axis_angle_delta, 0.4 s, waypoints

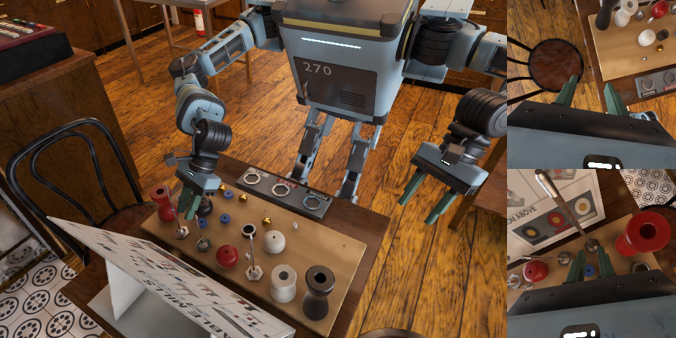R 682 -143 838, 56 -12 -82, -22 -98 0, 23. L 501 338 947, 43 -20 -88, -43 -90 -1, 50. Base. Camera 1007 301 1430, -61 -43 -66, -54 84 -5

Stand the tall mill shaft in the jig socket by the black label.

right position: 2.3 -0.5 -2.3; rotation: 0.00 0.00 -1.00 2.3
left position: 0.0 0.0 0.0
base: 0.0 0.0 0.0
